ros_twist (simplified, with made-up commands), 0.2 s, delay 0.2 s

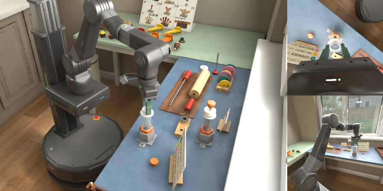R 658 -140 164, 0 0 -100, -82 58 0, 37. Camera 1196 -822 852, -51 63 -58, 78 63 0

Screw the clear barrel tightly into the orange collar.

twist: {linear: {x: 0.000, y: 0.000, z: -0.002}, angular: {x: 0.00, y: 0.00, z: -1.06}}
gripper: {position: 0.052}
